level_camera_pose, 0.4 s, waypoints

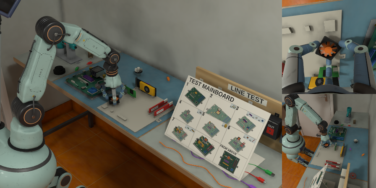R -145 1116 1696, 3 100 2, -15 -2 99, 59, tips 0 -36 146, 33 19 147, -33 19 147. Base. Camera 1148, 0 54 84, 100 0 0
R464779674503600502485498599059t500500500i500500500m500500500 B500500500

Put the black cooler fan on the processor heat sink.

R456771694529591531465480592044t500505499i492496498m508496499
